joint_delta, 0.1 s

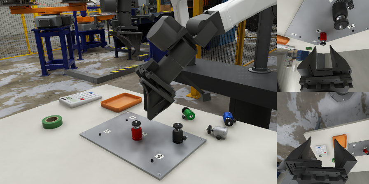R joints -10 12 89 74 90 1, 357 -351 181, 7 -1 -100, 19 98 1, 75. L joints 25 50 63 25 84 0, 597 26 82, 56 -39 -73, 50 86 -8, 44. Camera 973 473 354, -57 -75 -34, -78 62 -5

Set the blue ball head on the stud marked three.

L500472501628531625500
